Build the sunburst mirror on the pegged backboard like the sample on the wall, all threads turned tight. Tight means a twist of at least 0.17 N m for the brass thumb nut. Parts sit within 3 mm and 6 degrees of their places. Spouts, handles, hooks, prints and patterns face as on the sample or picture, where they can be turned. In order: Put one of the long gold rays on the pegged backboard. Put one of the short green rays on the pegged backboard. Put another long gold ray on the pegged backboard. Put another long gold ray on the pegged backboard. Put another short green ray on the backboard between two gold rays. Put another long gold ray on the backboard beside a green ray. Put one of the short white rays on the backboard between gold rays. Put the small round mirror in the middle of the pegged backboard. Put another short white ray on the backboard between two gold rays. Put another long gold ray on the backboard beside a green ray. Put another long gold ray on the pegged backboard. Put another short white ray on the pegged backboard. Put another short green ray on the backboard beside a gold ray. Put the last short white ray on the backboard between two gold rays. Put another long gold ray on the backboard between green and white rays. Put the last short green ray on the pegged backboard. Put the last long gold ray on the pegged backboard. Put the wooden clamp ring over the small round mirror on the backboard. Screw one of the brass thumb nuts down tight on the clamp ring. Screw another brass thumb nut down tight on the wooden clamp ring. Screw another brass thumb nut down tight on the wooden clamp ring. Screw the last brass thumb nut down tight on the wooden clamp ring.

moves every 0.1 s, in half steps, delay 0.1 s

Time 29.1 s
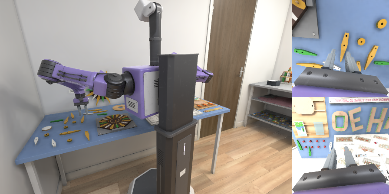C517 R566565580499600499415499447027e619545525 L381605486500600500404500471033e392516410

R619552572502506498500
R619552572502506498500
R617552572502506498500 L500500500
R615552572500506498500
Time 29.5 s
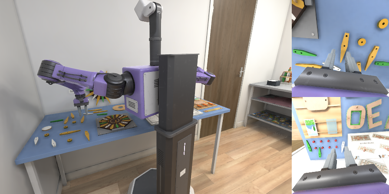C517 R585573591499600500413499450027e620549521 L381606486500600500404500471033e392516410

R615552572500506498500e487522511
R617552572e483518519
R617552572502506498500
R617552572502506498500e485484529
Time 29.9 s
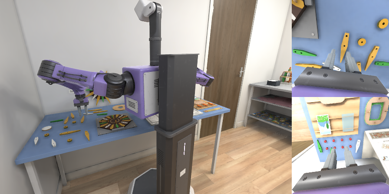C517 R603582603499600499412499452027e618551524 L381606486500600500404500471033e392516410

R615552572502506498500
R611554571502506498500
R604560565
R584570552503506497500
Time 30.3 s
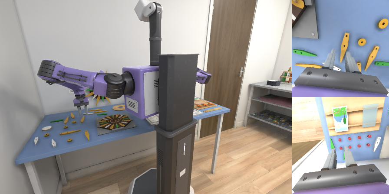C517 R620591613498600498411498455027e615544531 L381606486500600500404500471033e392516410

R561578537
R538570521 L500500500
R522556511505504497500
R513534507
